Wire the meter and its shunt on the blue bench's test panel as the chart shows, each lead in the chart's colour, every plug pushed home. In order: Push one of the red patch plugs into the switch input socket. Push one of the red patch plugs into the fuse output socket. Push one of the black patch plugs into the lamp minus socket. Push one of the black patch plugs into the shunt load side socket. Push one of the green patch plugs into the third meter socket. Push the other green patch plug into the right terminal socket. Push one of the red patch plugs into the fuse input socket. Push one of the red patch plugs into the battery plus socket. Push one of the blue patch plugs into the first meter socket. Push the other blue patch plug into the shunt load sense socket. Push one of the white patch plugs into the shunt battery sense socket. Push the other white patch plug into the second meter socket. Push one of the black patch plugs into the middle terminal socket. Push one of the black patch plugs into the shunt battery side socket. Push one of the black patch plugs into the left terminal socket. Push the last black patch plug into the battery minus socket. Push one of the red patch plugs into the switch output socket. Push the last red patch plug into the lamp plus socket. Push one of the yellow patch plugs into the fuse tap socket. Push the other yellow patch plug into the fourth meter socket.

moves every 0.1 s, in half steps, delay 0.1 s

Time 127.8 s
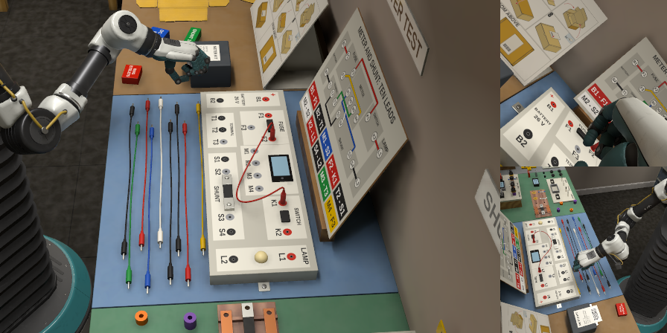C544 R478748582534593491592469525008t517530606i518564608m506543574r490540566l478539560e395736517

hold
hold
R479508501507502503500
R460520504515502505500
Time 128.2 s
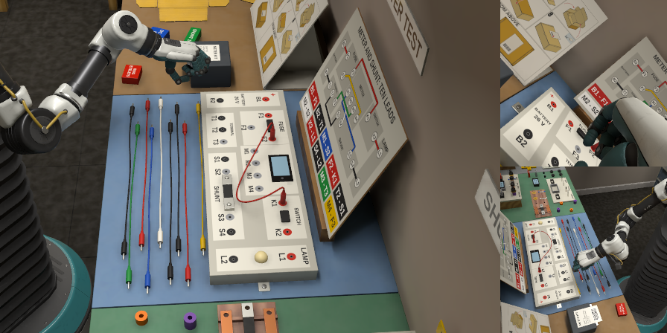C544 R478748582534594491592469525008t517530606i518564608m506543574r490540566l478539560e396735517

R438534503524502509500
R427542503530504510500
R418548501532504513500
R417548500532504513500
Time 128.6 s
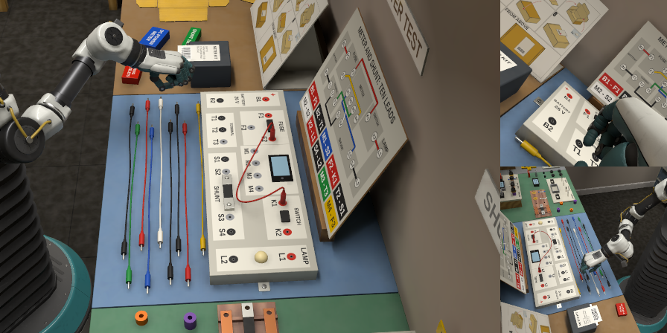C544 R466756583528596506594471517008t517530606i518564608m506543574r490540566l478539560e388737511

R419546499532504513500
R420546500533506515500
R420546500533504515500
R422544499533504515500
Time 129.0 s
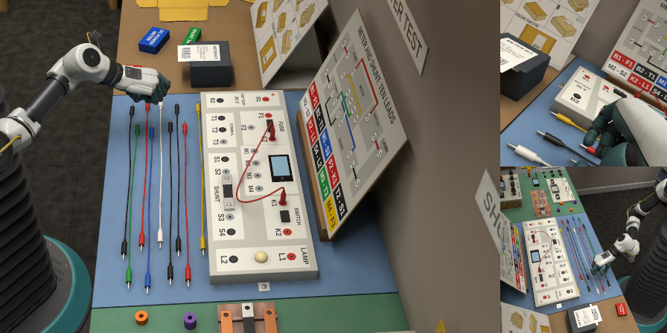C544 R450765583520594526597477508008t517530606i518564608m506543574r490540566l478539560e373738503

R428544498530504514500
R439538500525504513500
R453530501518502510500
R468520501513500506500
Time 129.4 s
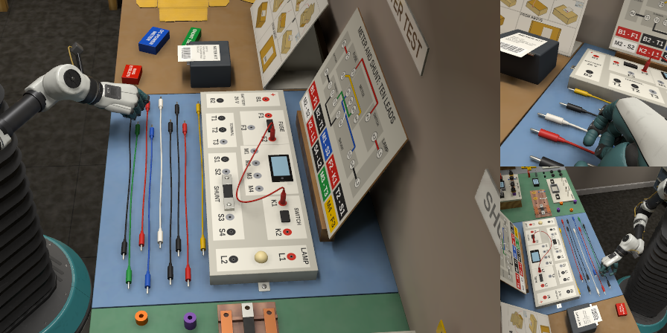C544 R436774583513589543599485502008t517530606i518564608m506543574r490540566l478539560e358737498

R484510501507500503500
hold
hold
hold
hold
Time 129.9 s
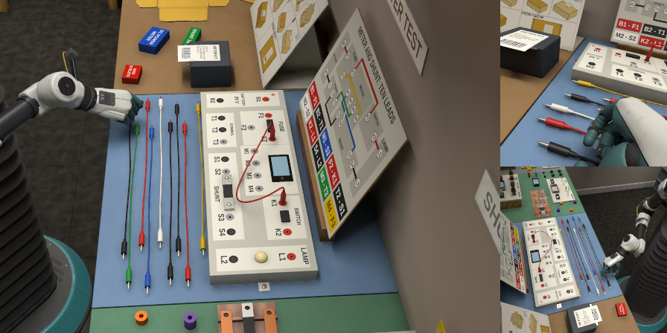C544 R433776583511588547599487501008t517530606i518564608m506543574r490540566l478539560e354736497

R500498504
R501498506
hold
hold
hold
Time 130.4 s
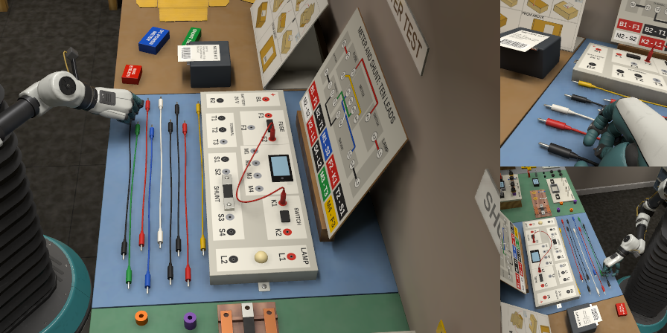C544 R433776583511588547599487501008t517530606i518564608m506543574r490540566l478539560e354736497

R509514522500496500500
R518530541500492500500
R515536540500492500500
R505530523501496502500
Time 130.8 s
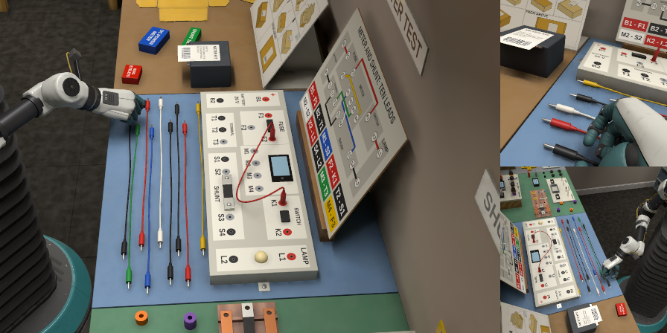C544 R435779586510587548599487504008t517530606i518564608m506543574r490540566l478539560e355738501

R484522508507498512500
R471514502513500520500
R474508500509500518500
R488504500504500510500t500499501
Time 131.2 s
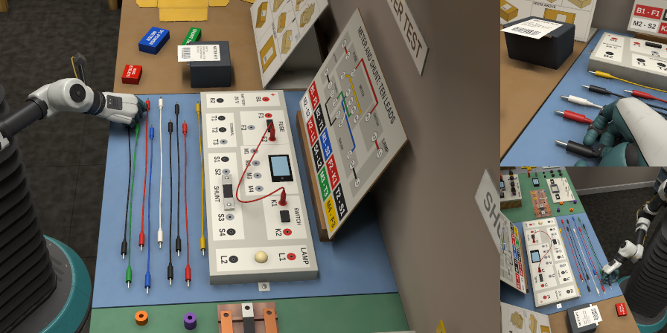C544 R433783589503586551600493505007t517531606i518564608m506543574r490540566l478539560e354739503

hold
R498502501
hold
R498502501500500500500t499497502l501501500
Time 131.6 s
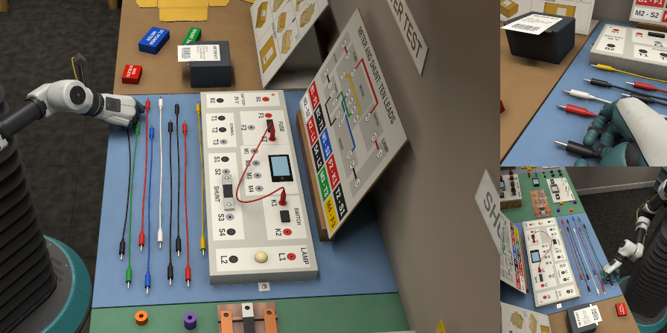C544 R432784589499585553600497505007t518532605i518564608m506543574r490540566l478539560e355739502

hold
Rt499499502i500498500
Rt499503501i500495500
hold
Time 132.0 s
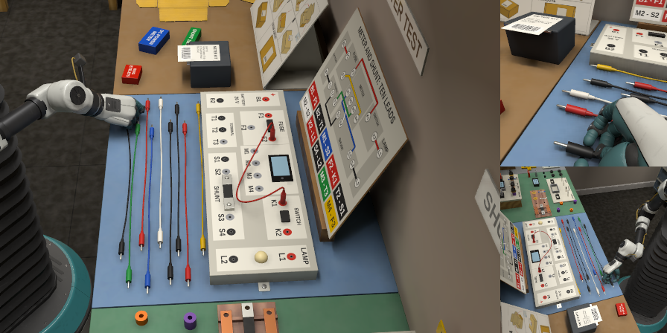C544 R432784589499585553600497506006t518532606i518563608m506543574r490540566l479539560e355738502

Rt499503500i500495500
Ri500495500
Rt499503500i500499500
Rt500501499i501497498
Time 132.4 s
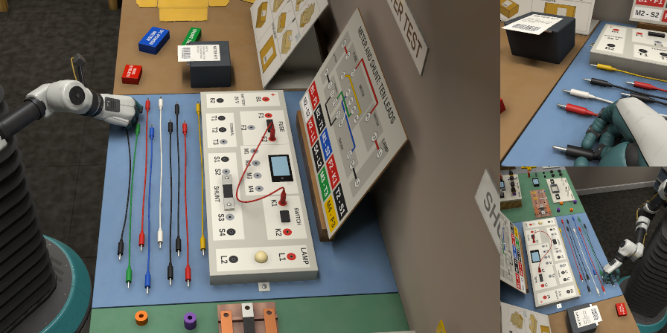C544 R431784589499585553600497506002t518534606i518558608m506543574r490540566l479540560e355738501

Rt500505497i501494496m500500498r500500497l500500498
Rt500508496i502490495m500500497
Rt500509496m500500497r500500497l500500497
Rm500500497r500500497
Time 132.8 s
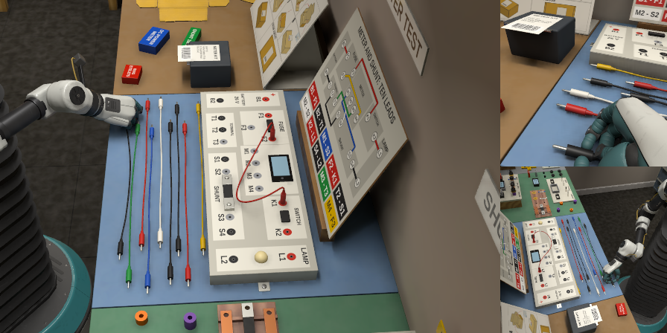C544 R431784589499585553600497505000t519535605i519557607m507543572r490540564l479540558e355738502

R499496503m500500497l501501498
R499488503t500509496i501492496m500500497r500500497l501501498
R499478503m500500497l501501498
R499470503t500506498i501494498m500500497r500501497l500500498
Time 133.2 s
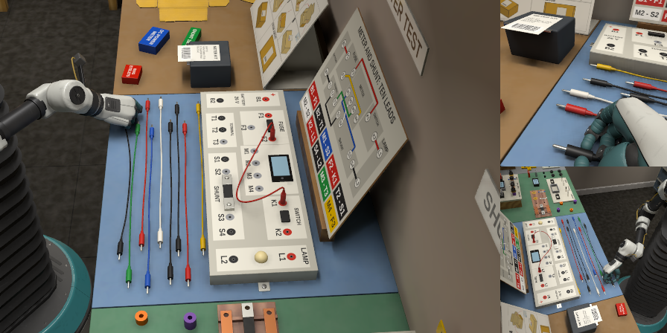C544 R431783589499585553600498505000t518535606i519556607m507543568r490540561l479540555e355738501

R499468503t500504499i501496499m500500497r500501497l500500498
R499470503t500504498l500500498
R499478503m500501498r500501498l500501498
hold
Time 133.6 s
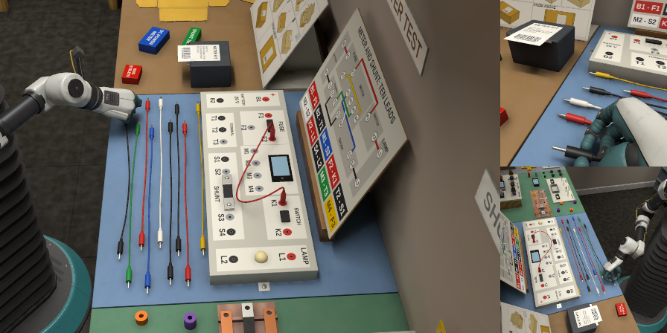C544 R431778589499585553600497505001t518534607i519556608m507543565r490541558l478541553e356738500

hold
hold
R507490493493504500500t500505498i500495497r500501500
R515480479486508500500t500508496i501492495
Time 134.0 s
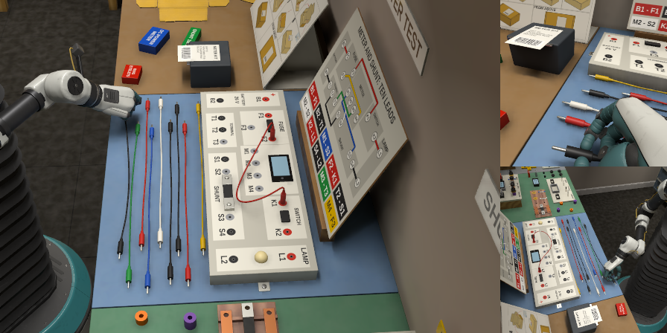C544 R431777589499585553600497505001t518534606i519556608m507544564r490542557l478542552e356738500

R528472461477512500500t501509496
R534472448472516501500i502492496r499501499
R540476440469518500500t501510495i502491495m500501499
R543480436468520501500t501512494i502489494
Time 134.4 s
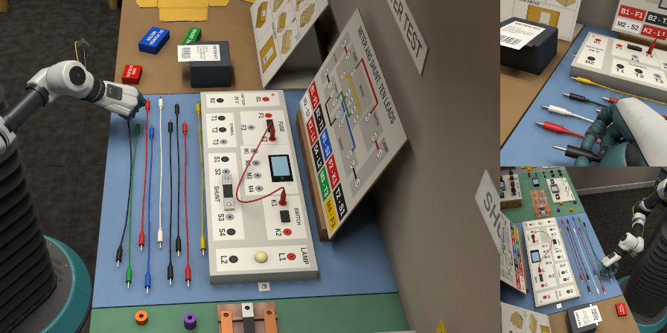C544 R436773581503591541600498498000t518535606i519556608m507544564r490542557l478542552e363736496

R541482434467520500500t501514493i502488493
R541480434467520500500t501515492i502486492
R540480435467518500500t502517490i504485491
R540480435468520501500t502518489i504483489
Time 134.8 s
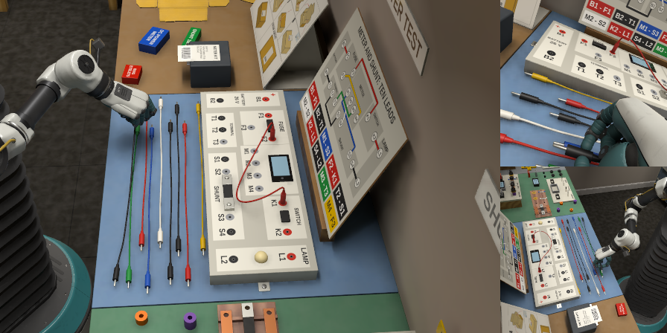C544 R445770567507598521599496486000t518535606i519556608m507545563r489543556l478542551e377730491

R540480435469520500500
R541482437468520498500
R538484441469518500500t501517490i503485490l500500499
R531484448474516500500t501514492i503487492
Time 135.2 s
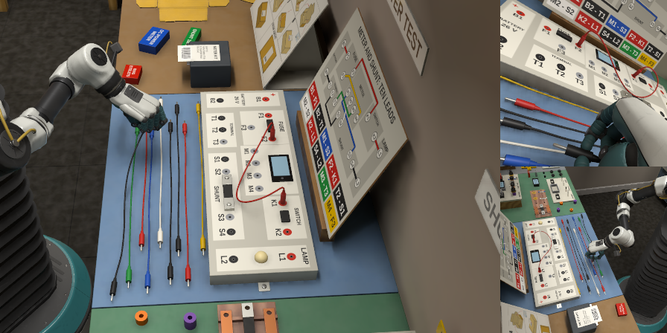C544 R453766553508600499596492474000t518535606i519556608m507545563r489543556l478542551e390721487

R522486463481510500500t501510495i502491495m500500499r500501499
R515490474486508500500t501509496i502492496
Rt501509495
R502496499
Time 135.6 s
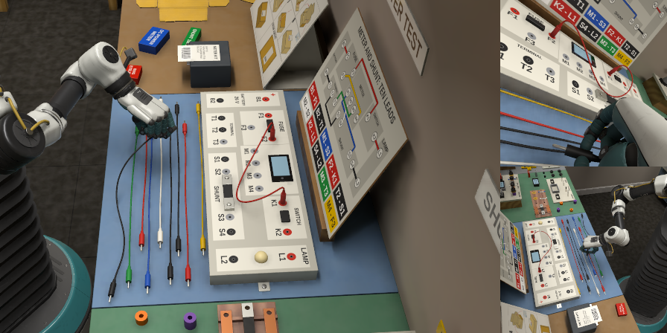C544 R458764544507599485594488467001t518535607i520556608m507545562r490543555l478542550e398715486

hold
hold
hold
hold
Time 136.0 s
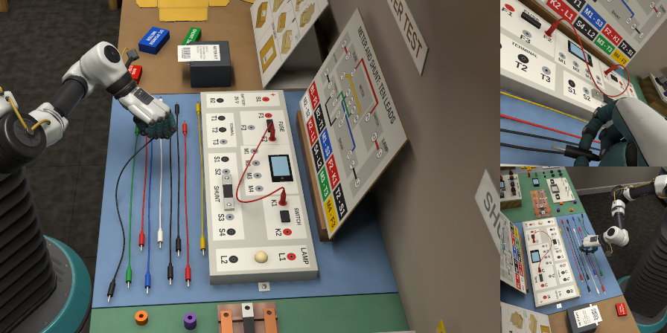C544 R459764543507598483593487467001t518535607i521556608m507545562r490544555l478542550e398715486

B499499500
B495496500
B487490500
B480484501
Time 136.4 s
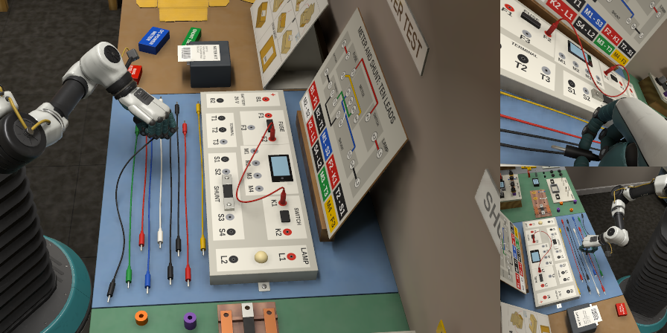C544 R459764543507598483593487467001t518535607i521556608m507545562r490544555l478542550e398715485

B477481501
B478482501
B483486500
hold
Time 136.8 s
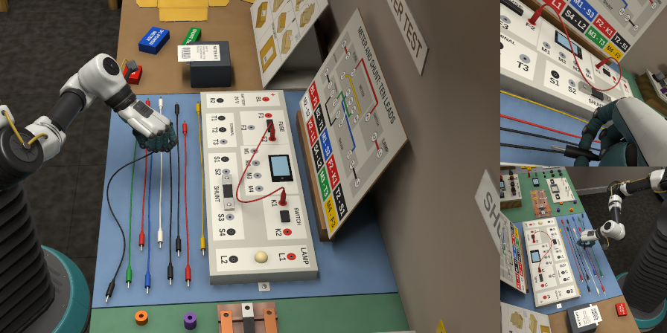C544 R460764530507598484594488467001t518535607i521556608m507545562r490544555l478542550e399715474

hold
hold
hold
hold
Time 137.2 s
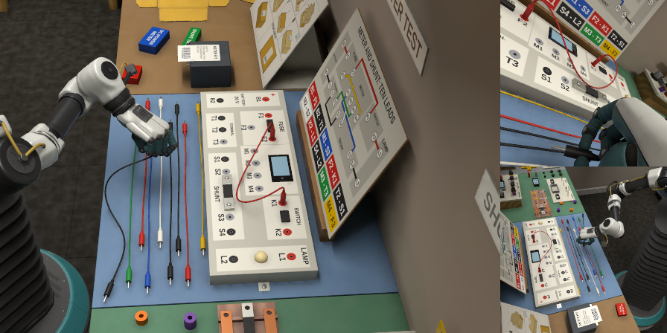C544 R459764529507598483594488467001t518535607i521556608m507545562r490544555l478542550e398717472

hold
hold
hold
hold
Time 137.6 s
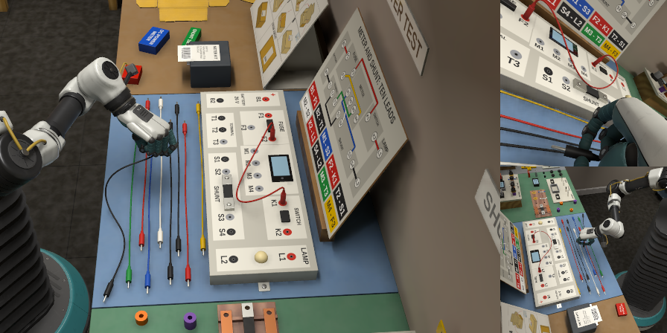C544 R460764528507598483594488467001t518535607i521556608m507545562r490544555l478542550e399715471

hold
hold
Rt502510495m500500501
hold
